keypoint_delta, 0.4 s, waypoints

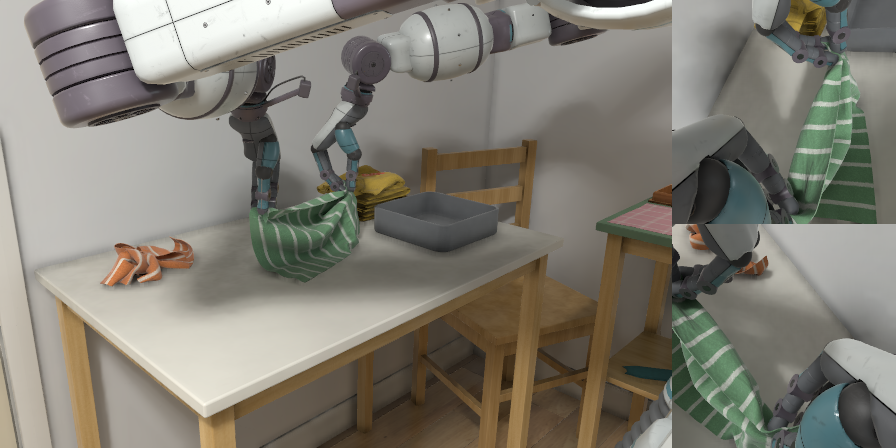R 28 306 1223, 35 93 -15, -85 38 36, 0, tips 24 57 149, 33 71 154, 6 66 152. L -130 307 1071, 1 93 -36, 3 -36 -93, 0, tips 19 -56 150, 30 -68 154, 5 -67 155. Camera 439, 0 30 95, 100 0 0

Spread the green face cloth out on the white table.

R473529526504498500504499500t502525487i496478490m500493496 L475529528499498496499499496t507472486i499525488m502513493
